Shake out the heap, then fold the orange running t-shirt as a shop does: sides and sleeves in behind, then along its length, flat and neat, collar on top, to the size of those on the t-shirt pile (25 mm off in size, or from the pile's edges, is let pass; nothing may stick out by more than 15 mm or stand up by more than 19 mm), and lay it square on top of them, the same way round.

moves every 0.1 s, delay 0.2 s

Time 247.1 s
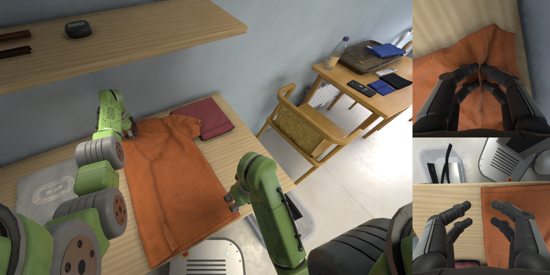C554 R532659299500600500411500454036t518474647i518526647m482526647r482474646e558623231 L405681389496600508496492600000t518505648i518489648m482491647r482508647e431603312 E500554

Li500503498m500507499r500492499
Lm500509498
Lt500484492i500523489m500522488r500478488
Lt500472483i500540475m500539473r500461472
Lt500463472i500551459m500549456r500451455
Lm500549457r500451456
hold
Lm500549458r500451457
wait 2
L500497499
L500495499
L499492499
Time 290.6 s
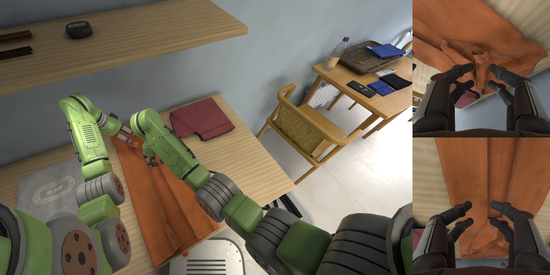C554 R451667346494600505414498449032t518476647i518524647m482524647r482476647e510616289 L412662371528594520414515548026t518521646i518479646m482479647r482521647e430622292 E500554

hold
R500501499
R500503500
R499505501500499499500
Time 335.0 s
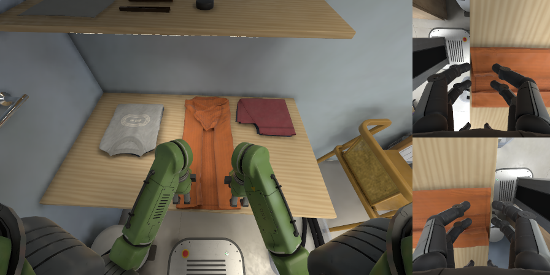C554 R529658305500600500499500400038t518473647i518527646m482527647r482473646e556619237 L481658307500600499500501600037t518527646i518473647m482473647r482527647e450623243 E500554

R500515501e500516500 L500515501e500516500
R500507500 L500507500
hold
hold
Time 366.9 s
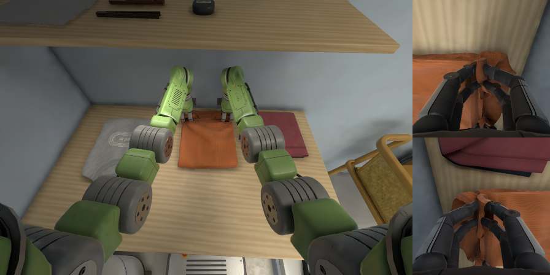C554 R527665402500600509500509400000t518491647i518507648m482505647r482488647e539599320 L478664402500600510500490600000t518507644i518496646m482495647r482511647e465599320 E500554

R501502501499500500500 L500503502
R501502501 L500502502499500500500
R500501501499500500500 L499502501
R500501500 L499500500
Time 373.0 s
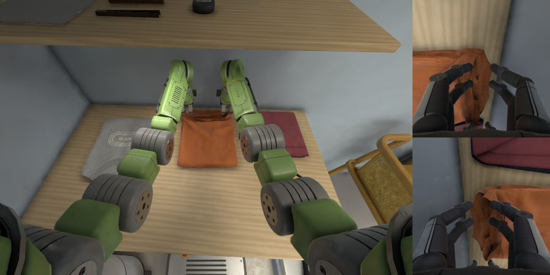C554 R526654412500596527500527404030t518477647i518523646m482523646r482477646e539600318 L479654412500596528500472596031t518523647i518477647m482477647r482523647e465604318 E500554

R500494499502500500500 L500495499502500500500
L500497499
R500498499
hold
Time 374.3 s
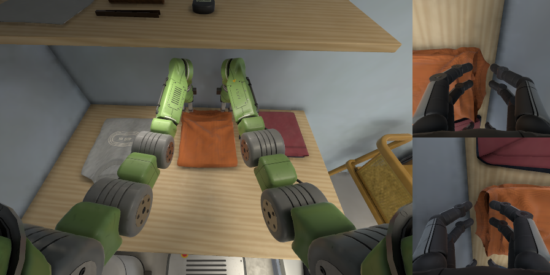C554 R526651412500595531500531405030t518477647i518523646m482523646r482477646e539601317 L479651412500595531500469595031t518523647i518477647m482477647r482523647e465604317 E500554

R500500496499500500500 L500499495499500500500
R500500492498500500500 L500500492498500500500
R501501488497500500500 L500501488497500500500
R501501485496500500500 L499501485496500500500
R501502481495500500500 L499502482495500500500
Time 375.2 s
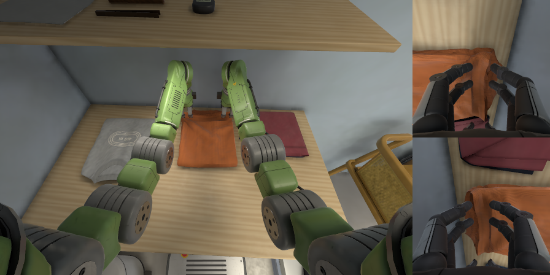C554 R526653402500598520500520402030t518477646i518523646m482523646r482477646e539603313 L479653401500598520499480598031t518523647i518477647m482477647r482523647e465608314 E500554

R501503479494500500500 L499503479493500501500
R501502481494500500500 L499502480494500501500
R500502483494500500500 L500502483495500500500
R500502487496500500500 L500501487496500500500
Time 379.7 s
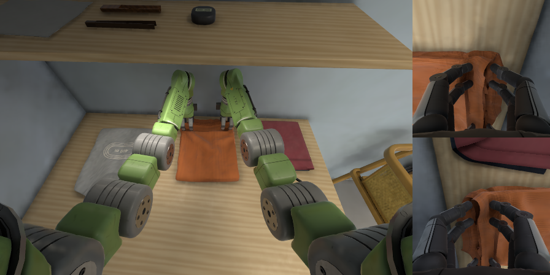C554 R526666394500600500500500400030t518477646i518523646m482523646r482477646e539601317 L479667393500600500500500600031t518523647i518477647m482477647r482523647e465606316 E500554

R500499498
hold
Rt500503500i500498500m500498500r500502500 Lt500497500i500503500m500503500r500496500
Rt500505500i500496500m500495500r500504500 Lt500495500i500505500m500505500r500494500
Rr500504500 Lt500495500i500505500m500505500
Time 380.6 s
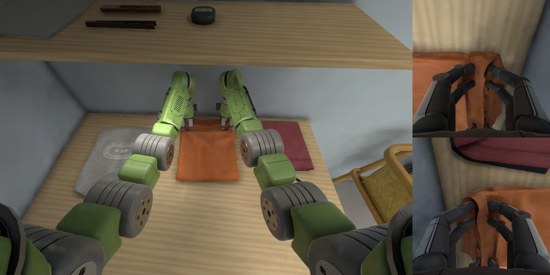C554 R526667394500600500500500400020t518483646i518519646m482518646r482481646e539601317 L479667393500600500500500600019t518517647i518482647m482482647r482517647e465606316 E500554

Rt500505500i500496500m500495500r500504500 Lt500495500i500505500m500505500r500494500
Rt500505500i500496500m500495500r500504500 Lt500495500i500505500m500505500r500494500
Rt500505500i500496500m500495500r500504500 Lt500495500i500505500m500505500r500494500
Rt500505500i500496500m500495500r500505500 Lt500495500i500506500m500505500r500494499
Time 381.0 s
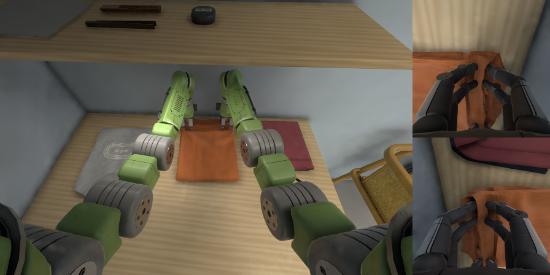C554 R526667394500600500500500400009t518489647i518514646m482512647r482486646e539601317 L479667393500600500500500600007t518511647i518488647m482488647r482510647e465606316 E500554

Rt500505500i500496500m500495500r500505500 Lt500495500i500506500m500505500r500493499
Rt500505500i500495500m500495500r500505500 Lt500495500i500506499m500506499
Rt500506500i500494500m500495500r500505500 Lt500493499i500508499m500507499
Ri500493499m500495500r500505500 Lt500497499i500504499m500506499r500496499
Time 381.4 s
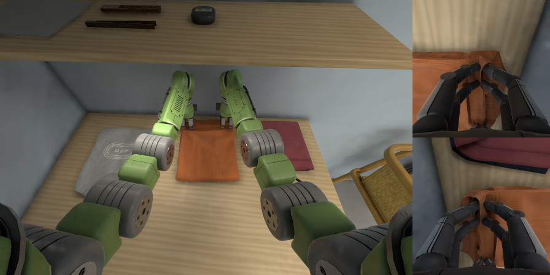C554 R526667394500600500500500400002t518494647i518512647m482506647r482491647e539601317 L479667393500600500500500600000t518507648i518491648m482491648r482507648e465606316 E500554

Rt500503499i500497499m500494500r500506500 Lt500484491i500524487m500523488r500476487
Rm500495499r500507499 Lt500471481i500541471m500540472r500459471
Rt500506498i500493498m500495498r500504498 Lt500462471i500550456m500550456r500449454
Rt500519490i500474487m500477486r500523487 Lt500462472m500549457r500450455
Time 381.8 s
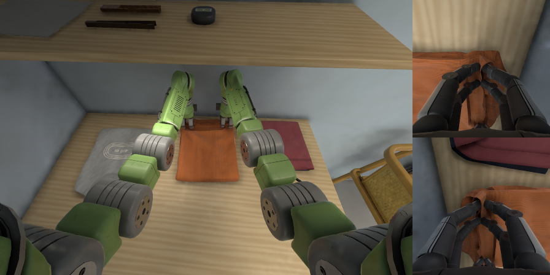C554 R526667394500600500500500400001t518495648i518512648m482505649r482493649e539601317 L479667393500600500500500600000t518506648i518492648m482492648r482506648e465606316 E500554

Rt500530480i500458472m500461470r500539471 Li500550457
Rt500538471i500449458m500453456r500547458 Lm500547459r500454458
Rm500453457r500547459
Rm500454458
Rr500546460
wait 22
R500497498 L500497498
R500494499501500500500 L500494498501500500500
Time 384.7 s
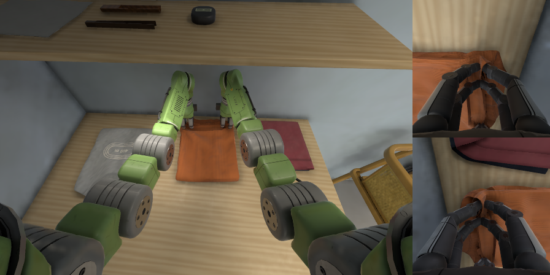C554 R526667394500600500500500400000t518496648i518512648m482503647r482494647e539601317 L479667393500600500500500600000t518506648i518491648m482494647r482503647e465606316 E500554

R500490499502500500500 L500490499502500500500
R500488499502500500500 L500488499503500500500
R500487499503500500500 L500487500503500500500
R501487500503500500500 L500487500503500500500
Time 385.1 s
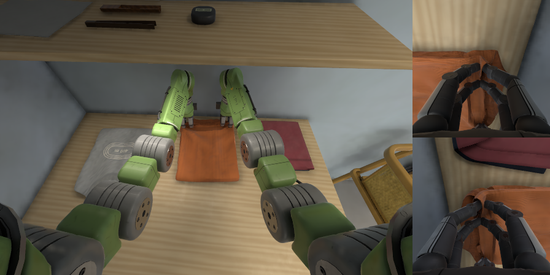C554 R525663394500600502500502400000t518496648i518512648m482503647r482494647e539602316 L479664393500600503500497600000t518506648i518492648m482494647r482503647e465607315 E500554

R501488502503500500500 L499487501503500500500
R500490503503500500500 L499489503503500500500
R500493503504500500500 L499493503503500500500
R500494503504500500500 L500494503504500500500
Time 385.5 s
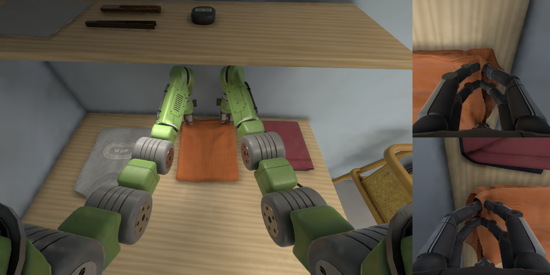C554 R526659395500600507500507400000t518496648i518512648m482503647r482494647e539602315 L479659394500600507500493600000t518506648i518492648m482494647r482503647e465607314 E500554

R500497504505500500500 L500496504505500500500
R500499504506500500500 L499498505506500500500
R500501506507500500500 L499500506507500500500
R500501508508500500500 L499501508508500500500
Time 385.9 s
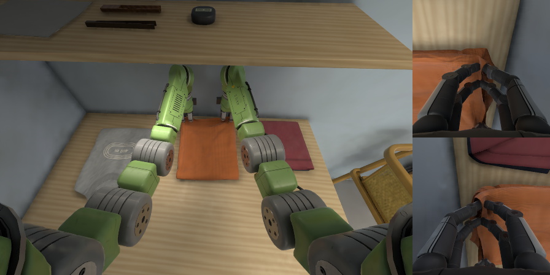C554 R526658398500599514500514401000t518496648i518512648m482503647r482494647e539604313 L479658397500599514500486599000t518506648i518492648m482494647r482503647e465609313 E500554

R500502507508500500500 L499501508508500500500
R500502506507500500500 L499502506507500500500
R500504504506500500500 L499503504506500500500
R500505503505500500500 L500504503505500500500
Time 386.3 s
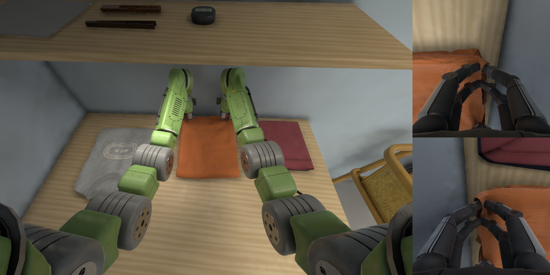C554 R526658401500597524500524403000t518496648i518512648m482503647r482494647e539608311 L478659401500597524500476597000t518506648i518492648m482494647r482503647e464613311 E500554

R500507502504500500500 L500507502504500500500
R500509502503500500500 L500508501503500500500
R500510501503500500500 L500510501503500500500
R500509500503500500500 L499509500503500500500
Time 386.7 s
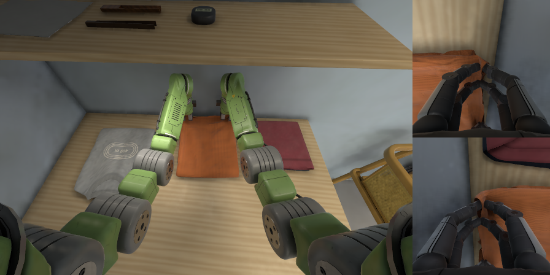C554 R526662403500596530500530404000t518496648i518512648m482503647r482494647e540611309 L478662402500596530500470596000t518506648i518492648m482494647r482503647e464615309 E500554

R500507499 L499507499
R500505499 L500505499501500500500
R500503499501500500500 L500503499
hold
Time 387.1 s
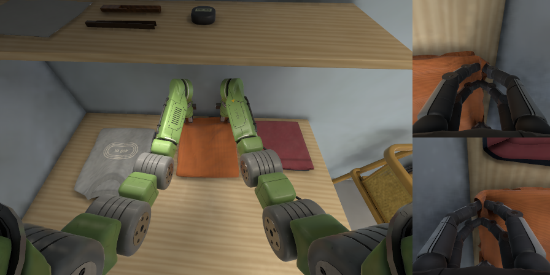C554 R526665404500595532500532405000t518496648i518512648m482503647r482494647e540613308 L478665403500595532500468595000t518506648i518492648m482494647r482503647e464617307 E500554

hold
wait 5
R500498499t500535474i500451462m500456461r500544463 L500498499t500465474i500548460m500545462r500456461
Rt500520486i500465479m500472479r500529480 L500498499501500500500t500478486i500533478m500530479r500471479
R500497499501500500500t500498496i500491494m500499495r500503495 L500497499t500500496i500506494m500504495r500499495
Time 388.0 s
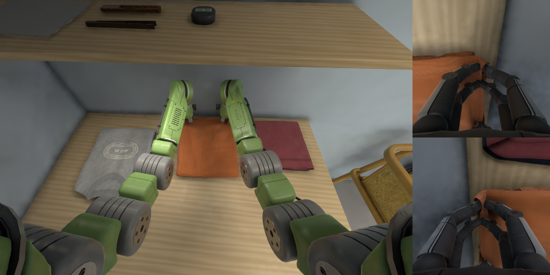C554 R526666404500595533500533405000t518496648i518512648m482503647r482494647e540614307 L478666403500595532500468595000t518506648i518492648m482494647r482503647e464618307 E500554

Rt500487499i500505499m500514500r500489500 L500498498501500500500t500511499i500491499m500489500r500514500
R500498498501500500500t500487500i500508500 L500498499t500512499i500489499m500489500r500514500
R500498499501500500500t500488501i500511501r500490502 L500498499501500500500t500512501i500487501
R500498499501500500500t500496501i500505501 Lt500504501i500494501
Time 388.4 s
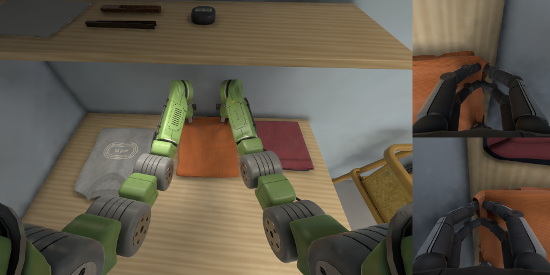C554 R525665404500594533500533406006t518488646i518511646m482509645r482490645e540614307 L478665403500594534500466594006t519512646i518490646m482490646r482509645e464618307 E500554

R500497499i500501500 L500498498501500500500i500499500
R500497498501500500500t500502500 Lt500498500
Rm500501500 L500498499501500500500
R500499498501500500500 L500497499i500501500
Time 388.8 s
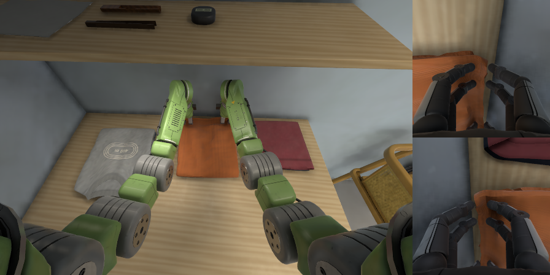C554 R525664404500594534500534406021t518481647i518518647m482517647r482483647e540615306 L478664403500594535500465594021t519519647i518481646m482483646r482518646e464619306 E500554

R500498499 L500498499501500500500
hold
L500499499
hold
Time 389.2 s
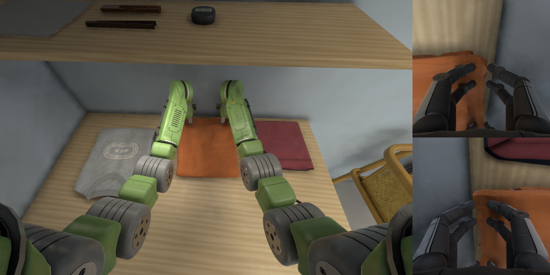C554 R525664404500593536500536407020t518482647i518518647m482517647r482483647e540615306 L478664403500593536500464593019t519518646i518482646m482483646r482518646e464619306 E500554

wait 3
R500496499 L500495499
R500492500501500500500 L500491500
R500487500 L500487500501500500500
R500485500501500500500 L499485499
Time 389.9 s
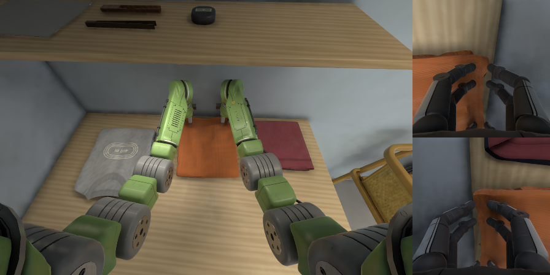C554 R525662404500593536500536407020t518482647i518518647m482517647r482483647e540615306 L478662403500593536500464593019t519518646i518482646m482483646r482518646e464619306 E500554

R500483499 L499484499501500500500
R501483497 L500483498
R501483492 L501483493500500500500
R501485486499500500500 L501485487498500500500
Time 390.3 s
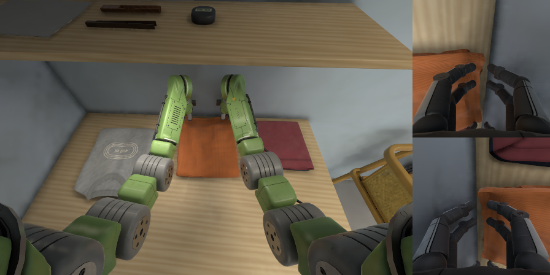C554 R526656404500593537500537407020t518482647i518518647m482517647r482483647e540613306 L478656403500593537500463593019t519518646i518482646m482483646r482518646e464617306 E500554

R501487481498500500500 L501487482
R502489478498500500500 L502490480498500500500
R502494479498500500500 L502495480498500500500
R501498480497500500500 L501498481498500500500
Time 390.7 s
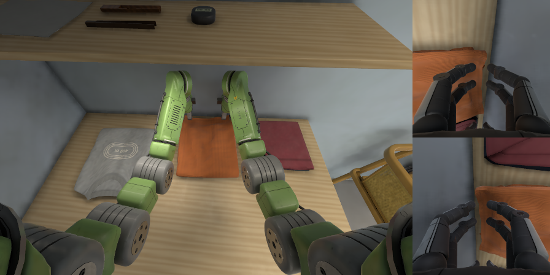C554 R526651397500594535500535406019t518482647i518518647m482517647r482483647e540614302 L479651397500594535500465594019t519518646i518482646m482483646r482518646e464618303 E500554

R501500481 L501500481497500500500
R501500481498500500500 L501500481497500500500
R501500480498500500500 L500499481498500500500
R500500480497500500500 L500500480498500500500
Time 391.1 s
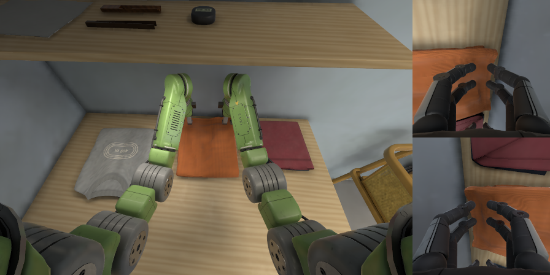C554 R527650389500595533500533405019t518482647i518518647m482517647r482483647e541617297 L479650389500595532500468595019t519518646i518482646m482483646r482518646e464621299 E500554

R500501479 L500500479497500500500
R500501479498500500500 L499501479
R500502479497500500500 L499502479498500500500
R499502479 L499503479498500500500
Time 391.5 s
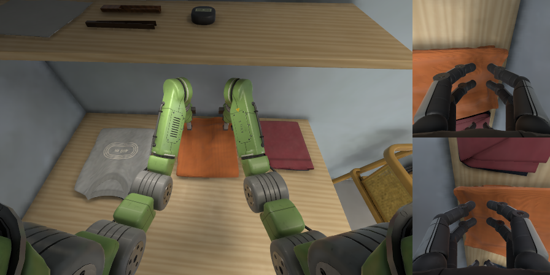C554 R527651381500595530500530405019t518482647i518518647m482517647r482483647e542619291 L479651381500596530500470596019t519518646i518482646m482483646r482518646e463623294 E500554

R499503480498500500500 L499503480497500500500
R500503483498500499500 L499503482
R500502487 L500502486
R500502491499500500500 L500502490499500500500
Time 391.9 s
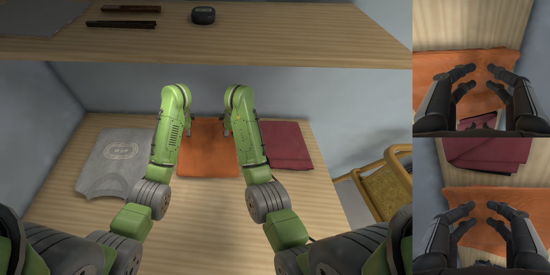C554 R527652373500596527500527404019t518482647i518518647m482517647r482483647e543621286 L479652373500596527500473596019t519518646i518482646m482483646r482518646e462626288 E500554

R500501495 L500501495
hold
hold
R500499499 L500499499
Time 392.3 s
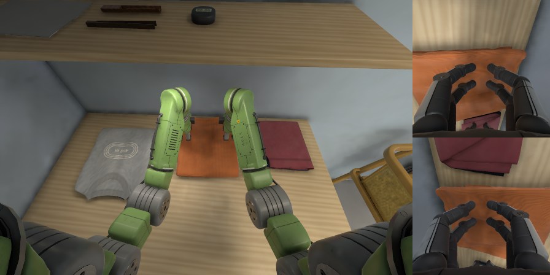C554 R527653370500596526500526404019t518482647i518518647m482517647r482483647e543622284 L479653370500597526500474597019t519518646i518482646m482483646r482518646e462626287 E500554

B499500500
B491500500
B476500500
B463500500
B460500500
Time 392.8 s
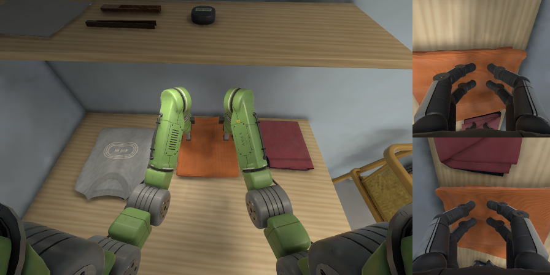C554 R527653369500597526500526403019t518482647i518518647m482517647r482483647e543621280 L479653369500597525500475597019t519518646i518482646m482483646r482518646e462626283 E500554

B468500500
B483500500
hold
hold
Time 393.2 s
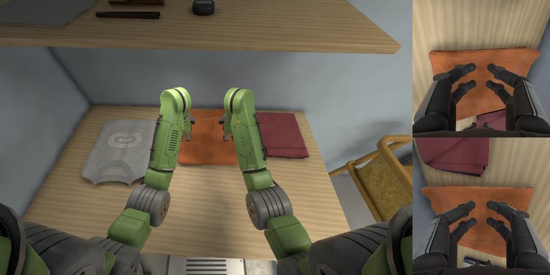C554 R527651372500596527500527404019t518482647i518518647m482517647r482483647e543622288 L479651372500596527500473596019t519518646i518482646m482483646r482518646e462626290 E500554

hold
hold
hold
hold
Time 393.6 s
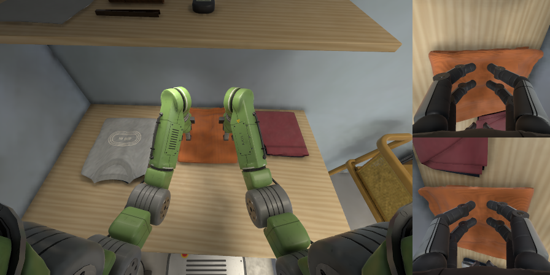C555 R527654370500597525500525403019t518482647i518518647m482517647r482483647e543621282 L479654369500597525500475597019t519518646i518482646m482483646r482518646e462626284 E500554

hold
hold
hold
hold
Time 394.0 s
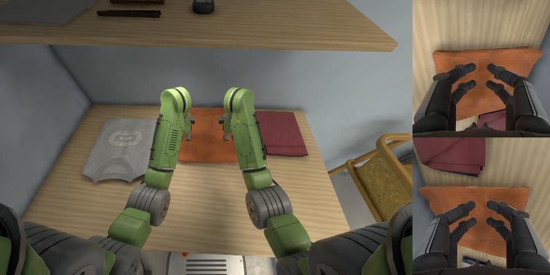C554 R527652371500596526500526404019t518482647i518518647m482517647r482483647e543622285 L479652371500596526500474596019t519518646i518482646m482483646r482518646e462626288 E500554

R500499495t500496500i500504500m500505500r500495500 L500499495501500500500t500505500i500494500m500494500r500505500
R500499492501500500500t500490500i500510500m500510500r500490500 L500499492t500511500i500489500m500489500r500511500
R500500489502500500500t500487500i500513500m500513500r500487500 L500500489502500500500t500512500i500487500m500487500r500513500
R500501488503500500500 L501502488502500500500i500491500r500509500
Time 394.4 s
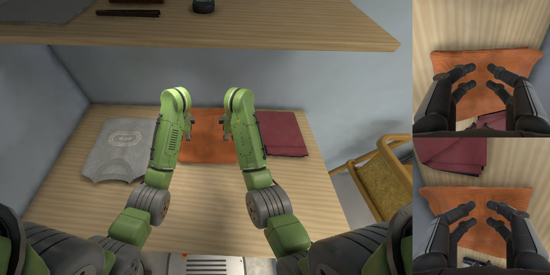C554 R527653369500597526500526403023t518480647i518519647m482520647r482481647e543622283 L479653369500596526500474596024t519520646i518480646m482480646r482520646e462627285 E500554

R501503485503500500500 L501503486503500500500t500504500
R501504484503500500500 L501503484503500500500
R500503483503500500500 L500503482503500500500
R500503482503500500500 L500503482503500500500
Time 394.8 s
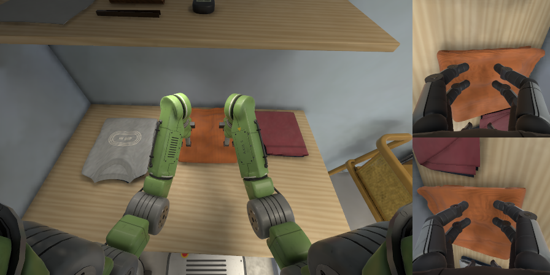C554 R527654365500595530500530405046t518469647i518531647m482531647r482469647e544625276 L479654365500595530500470595045t519531647i518469646m482469646r482530646e461630279 E500554

R500503482503500500500 L501503482503500500500
R501503483503500500500 L501503482503500500500
R501503483503500500500 L500503483503500500500
R500504482503500500500 L500504483503500500500
